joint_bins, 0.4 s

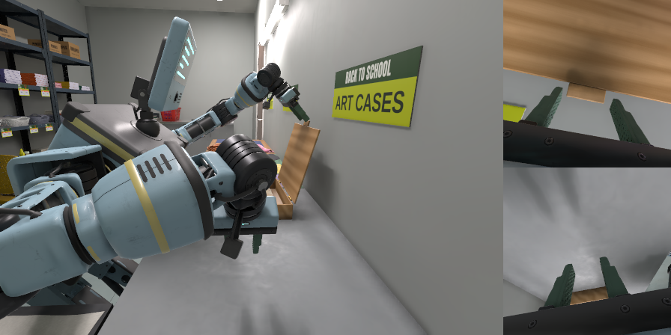R joints 132 73 -80 104 121 -91 -60, 468 -335 130, -4 47 -88, -100 -10 -1, 39. L joints 155 36 -83 80 77 -91 47, 662 254 352, 66 8 -74, -11 99 1, 72. Torso joints 273. Base. Camera 495 -791 398, -3 97 -23, 100 3 2

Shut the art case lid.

128 128 128 128 128 128 128 89 123 127 127 125 124 133 127 166 128 128 128 128
